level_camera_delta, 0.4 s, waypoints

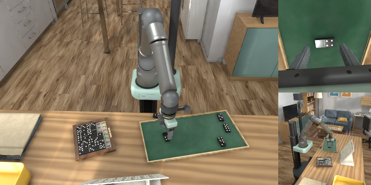R 114 853 669, 0 100 0, 26 0 -96, 67. Base. Camera 912, -2 66 75, 100 3 0

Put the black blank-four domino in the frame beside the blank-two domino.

R500533500500500500500
